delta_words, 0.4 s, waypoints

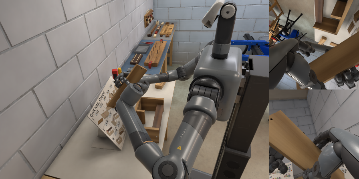R -87 547 842, 17 21 -96, -71 -66 -27, 69, tips 17 5 123, 28 90 125, 6 91 124, -16 85 121. L -48 510 801, -34 -1 94, -71 -65 -26, 96, tips 17 12 122, 29 -104 124, 6 -106 125, -18 -106 121. Base. Camera 892, -5 57 82, 100 8 0

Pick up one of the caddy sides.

R right 0 close 15t502528497i499482500m500490500r499499500 L down 4 away 12t500500500i500498500m500500499r500500500 B500500500
